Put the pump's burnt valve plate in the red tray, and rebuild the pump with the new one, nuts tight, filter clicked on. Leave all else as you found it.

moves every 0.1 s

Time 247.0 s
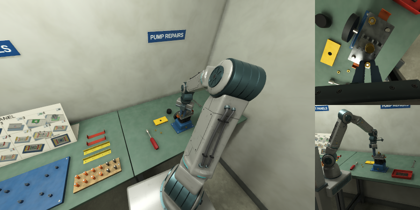C540 R544637388500600500586500448012e548529314 E480541

R500500500500525500500
R500500500500547500500
R500500500500560499500
R500500500500562499500
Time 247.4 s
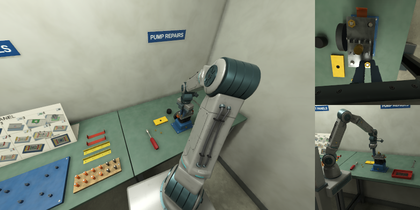C540 R544637388500600500547500412012e544529315 E480541

R499500501500563500500
R499500501500563500500
R499500501500563500500
R499500501500563500500
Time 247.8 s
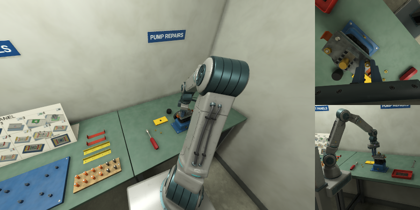C540 R544637388500600500463500407012e539528316 E480541

R500500501500563500500
R500500501500563500500
R500500502500563499500
R500500502500563499500
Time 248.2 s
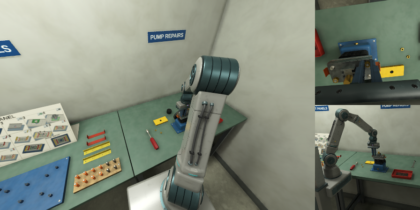C540 R544637387500600500405500470012e534528317 E480541

R500500502500562499500
R500500502501562499500
R500500502501563499500e493500501
R501500502501563499500
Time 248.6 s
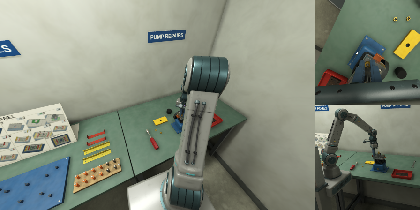C540 R543637387500600499415500553012e530528318 E480541

R501500502501563500500
R501500502501563499500
R501500502501563499500
R501500501501563499500
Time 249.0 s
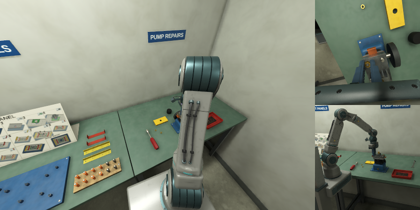C540 R543637388500600499487500599012e526528319 E480541

R501500501501563499500
R501500501501563499500
R501500501501562499500
R501500501500557499500
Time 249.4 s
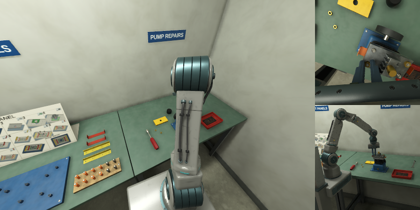C540 R543637388499600500568500574012e521528320 E480541

R501500501500537499500
R501500500500515499510
R501500500500502499509
hold
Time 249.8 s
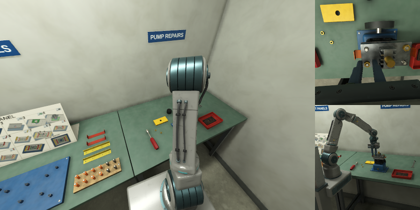C540 R544637388500600500588500548022e519529320 E480541

hold
R500500500500496500500
R500500500500476500500
R500500500500453501500
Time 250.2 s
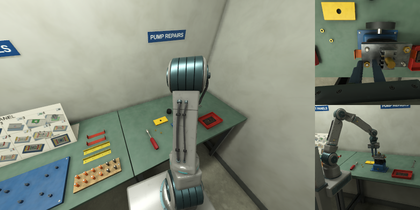C540 R544637388500600500581500558021e520529320 E480541

R500500500500440501500
R500500500500437501500
R500500500500437500500
R500500500500437500500
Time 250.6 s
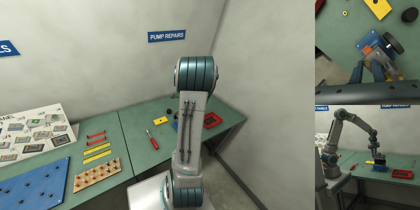C540 R544637388500600500510500600021e524528319 E480541

R500500500499437500500
R500500500499437501500
R500500500500437501500
R500500499500437501500
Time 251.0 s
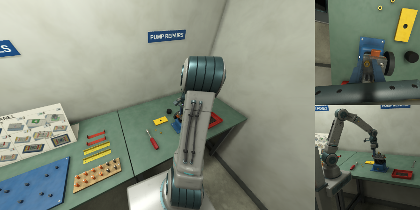C540 R544637388500600500430500571021e529528318 E480541

R500500499500437500500e513500496
R500500500500437500500
R500499500500438500500
R500499500500438500500
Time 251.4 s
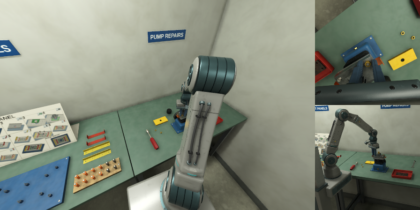C540 R544637388500600500400500492021e533528317 E480541

R500500500500437500500
R500500500499437500500
R500500500499437500500
R500500500500437500500
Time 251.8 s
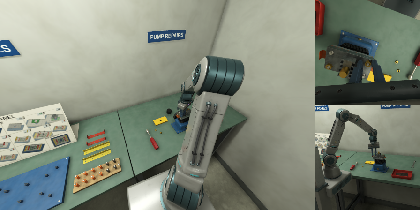C540 R544637388500600500443500418021e538528316 E480541

R500500500500437501500
R500500500500437501500
R500500500500437500500
R500500500500437500500
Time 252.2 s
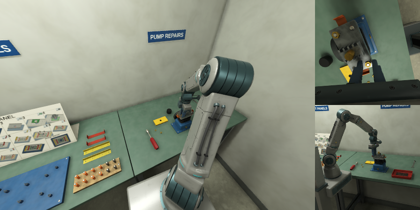C540 R544637388500600500526500404021e542528315 E480541

R500500500500438500500e517503498
R500500500500444500500
R500500500500464500500
R499500500500485500500
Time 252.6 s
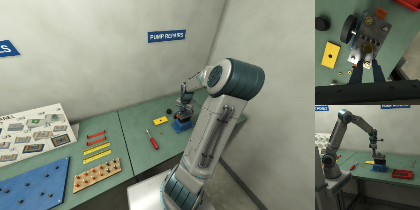C540 R544637388500600500584500446021e548529314 E480541

hold
hold
hold
R500500500500500500479
hold
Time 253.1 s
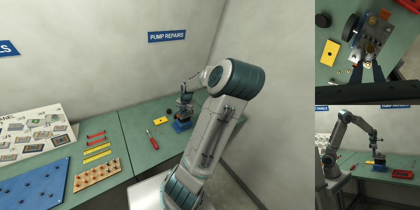C540 R544637388500600500586500448021e548529314 E480541

hold
hold
R500500500500513500500
R500500500500536500500
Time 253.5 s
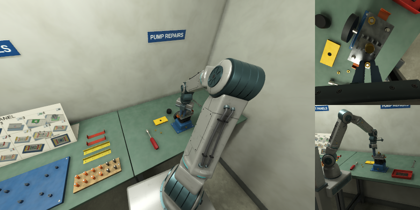C540 R544637388500600500583500444012e547529315 E480541

R500500500500555500500
R500500500500562500500
R500500501500563500500
R500500501500563500500
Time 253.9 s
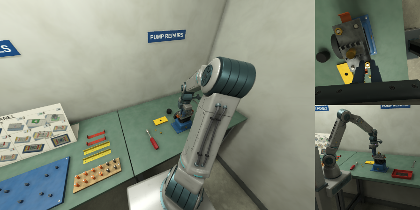C540 R544637388500600500516500401012e542528315 E480541

R499500501500563499500
R499500501500563499500
R499500501500563499500
R500500501501563500500
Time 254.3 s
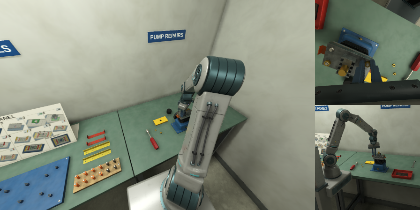C540 R544637387500600500435500424012e537528316 E480541

R500500501501563500500
R500500502501563499500
R500500502500555499500
R500500502500542499500
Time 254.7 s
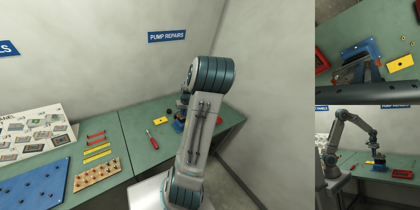C540 R544637387500600500400500499012e532528317 E480541

R500500502501532500500
R500500502501528500500
R500500502501527500500
R501500502500527499500e499500500
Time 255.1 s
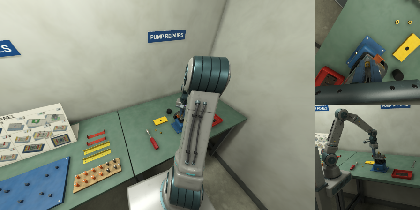C540 R543637387500600500408500540012e530528318 E480541

R501500502500527499500
R501500502501527500500
R501500502501527500500
R501500502501527499500
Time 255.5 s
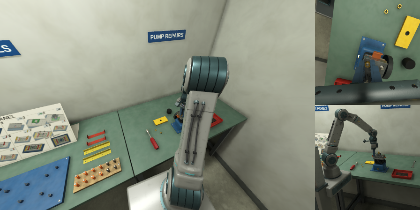C540 R543637388500600500430500571012e530528318 E480541

R501500502501524499500
R500500500500498500500
hold
hold
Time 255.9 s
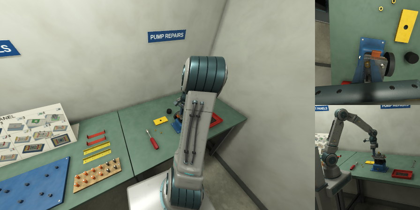C540 R543637387500600500436500577012e529528318 E480541

hold
hold
R500500500500499500510
R500498501500499500509
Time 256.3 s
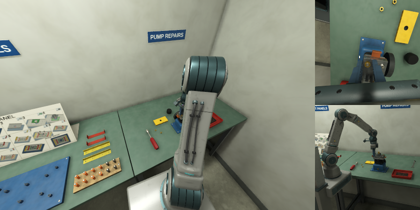C540 R543637387500600500435500576022e529528318 E480541

R500489500500498500500
R497480499500496500500
R486480496500488500500
R472487492500479500500
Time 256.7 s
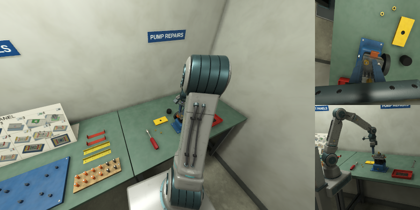C540 R540631387500600500427500569021e528526314 E480541

R458497489500468500500
R450505486500459500500
R450515486500453500500
R454523487500451501500
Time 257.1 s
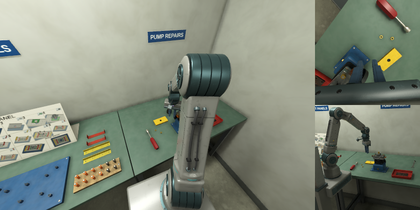C540 R521634381500600500402500517021e525524310 E480541

R461532489500451501500
R467538491500451501500
R474545493500450500500
R480549495500451500500
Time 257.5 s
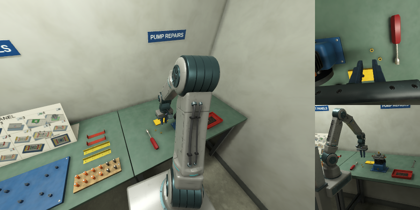C540 R508650377500600500413500450021e523527317 E480541

R487552496500456501500
R492550497500462501500
R496542498500472500500
R498531499500482500500
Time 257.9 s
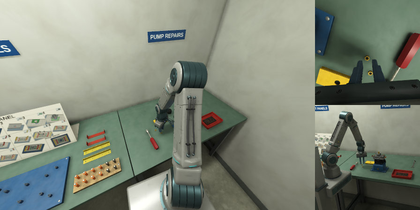C540 R505669376500600500446500416021e524535331 E480541

R499516500500492500500
R500506500
R500500500
hold
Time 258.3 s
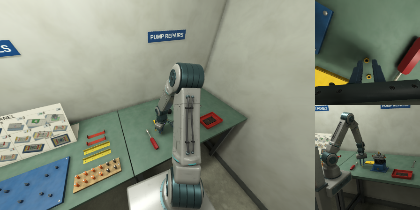C540 R505672376500600500450500414021e524538335 E480541

hold
hold
R501506501
R501513501501501500500
R501516501
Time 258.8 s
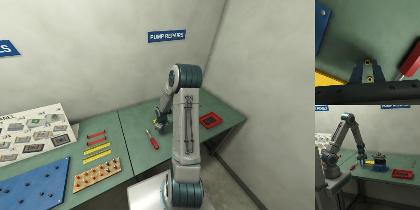C540 R505675376500600500449500414021e523539336 E480541

R500512500
R500506500
R500502500
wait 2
R500501500
R500502500
hold
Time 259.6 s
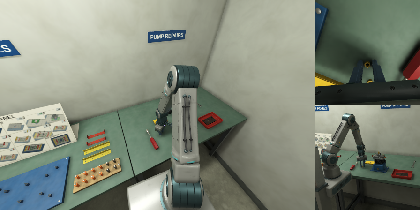C540 R505677377500600500449500414021e522541339 E480541

R500503500
hold
hold
R500503500500500500479
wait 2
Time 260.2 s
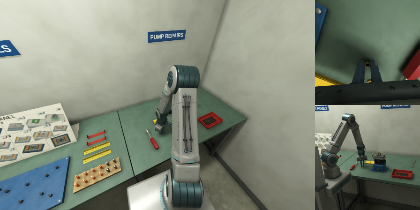C540 R505677377500600500449500414012e522541339 E480541

hold
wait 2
R500491500500496500500
R501477500500491500500
R503459501500478500500
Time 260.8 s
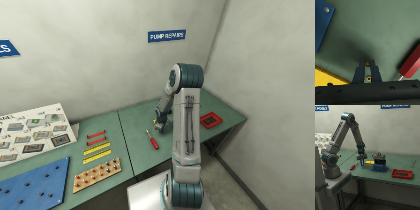C540 R506672376500600500456500410012e524539336 E480541

R505449501500466500500
R509444504500456500500
R513444505500452500500
R518446506499451500500
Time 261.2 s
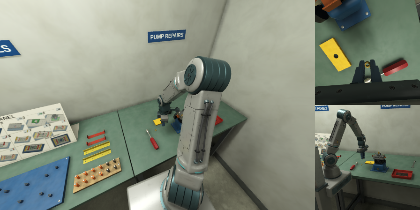C540 R510649378500600501516501401012e533530321 E480541

R524448508499452500500
R531452510500457500500
R538457512500465501500
R545465514500479500500
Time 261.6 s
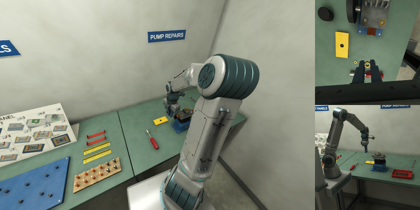C540 R523630382499600500566501424012e539525310 E480541

R550472517
R553481518e520505501
R554488518
R556495518500500500500
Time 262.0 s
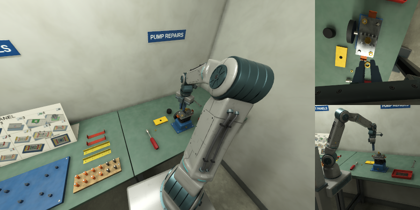C540 R544623389500600500568500427012e546527309 E480541

R554502518
R545514514
R534525511
R518528506
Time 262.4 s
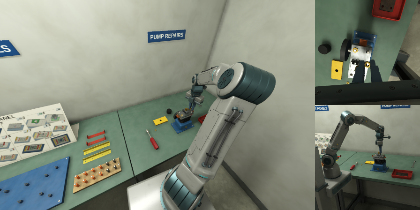C540 R561629395500600500568500427012e556532315 E480541

R507525502
R500514500
R500505500
R500500500
hold
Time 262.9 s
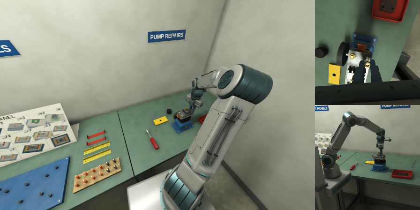C540 R562634395500600500568500427012e558535317 E480541

hold
R501500501
R502500502
R504500504
R504501504
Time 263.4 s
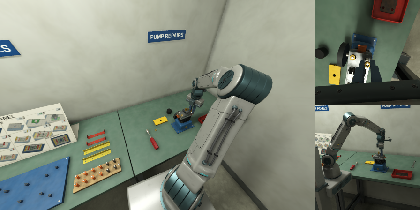C540 R562634396500600500568500427012e558535318 E480541

R503502502
R501502501
R500503500
R500504500
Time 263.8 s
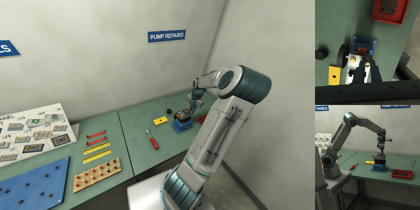C540 R563635397500600500568500427012e559536319 E480541

R500505500
R499504500
R500503500
R500502500
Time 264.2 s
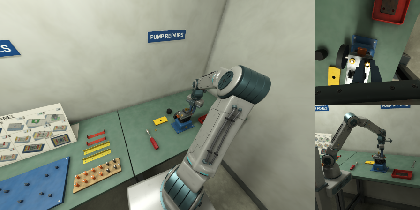C540 R563637397500600500568500427012e559536319 E480541

hold
R500500500
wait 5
R500500500500524500500
R500500500500548500500
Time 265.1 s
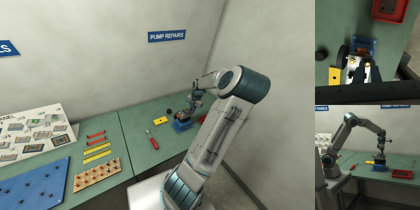C540 R563637397500600500560500420012e558536319 E480541

R500500500499562500500
R500500500499563500500
R500500500500563500500
R500500500500562499500
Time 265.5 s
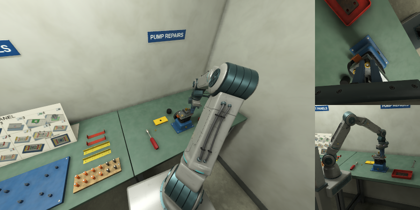C540 R563637397499600500478500403012e552534321 E480541

R500500500499562499500
R500500500500563499500
R500500500500563500500
R500500501500563500500
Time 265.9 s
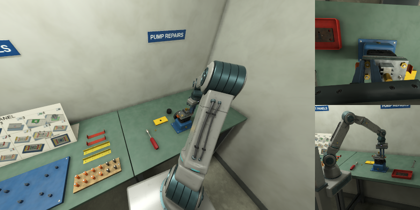C540 R563637397500600500411500454012e545533323 E480541

R500500501500563499500
R501500501500563499500e490500504
R501500501500563500500
R501500501500563500500
